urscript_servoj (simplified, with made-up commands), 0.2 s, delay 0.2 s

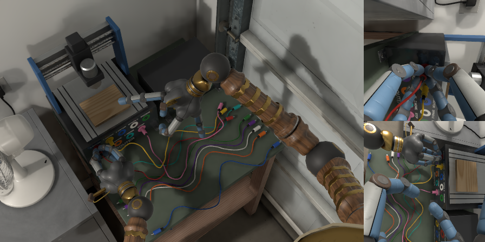R joints 41 48 -53 97 66 -93 74, 774 -147 1113, 24 53 -81, 80 -58 -15, 32, tips 0 -26 163, 146 0 157, 0 26 163, -146 0 158. L joints 27 30 -75 76 -49 -43 -51, 898 45 918, 98 0 -20, 14 71 69, 8, tips 0 13 179, 14 0 179, 0 -14 178, -13 0 179. Torso joints 449. Base. Camera 157 168 2301, 42 -27 -87, -58 -82 -3
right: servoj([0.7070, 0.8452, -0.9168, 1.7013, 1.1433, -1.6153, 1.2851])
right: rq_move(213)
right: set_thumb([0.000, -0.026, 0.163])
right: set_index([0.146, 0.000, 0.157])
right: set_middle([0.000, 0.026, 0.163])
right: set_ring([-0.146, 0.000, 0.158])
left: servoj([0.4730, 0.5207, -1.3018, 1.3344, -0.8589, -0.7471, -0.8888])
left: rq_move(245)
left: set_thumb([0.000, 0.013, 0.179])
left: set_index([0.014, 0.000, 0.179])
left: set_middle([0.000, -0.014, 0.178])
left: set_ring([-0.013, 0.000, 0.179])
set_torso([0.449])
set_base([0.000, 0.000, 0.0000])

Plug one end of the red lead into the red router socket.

right: servoj([0.7038, 0.8471, -0.9165, 1.6910, 1.1440, -1.6121, 1.2805])
right: set_thumb([0.000, -0.025, 0.163])
right: set_index([0.147, 0.000, 0.156])
left: servoj([0.4280, 0.5621, -1.2764, 1.2953, -0.7829, -0.7597, -0.9144])
left: rq_move(255)
left: set_thumb([0.000, -0.009, 0.164])
left: set_index([-0.019, 0.000, 0.156])
left: set_middle([0.000, 0.016, 0.157])
left: set_ring([0.020, 0.000, 0.155])
set_base([0.000, 0.000, 0.0004])
